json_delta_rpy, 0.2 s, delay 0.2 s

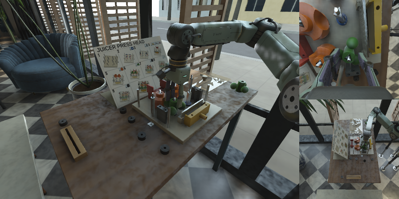R 588 71 93, 0 0 -100, -98 21 0, 52. Base. Camera 273 478 422, 64 -55 -54, -66 -75 -1

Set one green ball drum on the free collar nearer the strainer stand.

{"arm": {"position": {"x": -0.5, "y": -1.3, "z": 14.1}}}
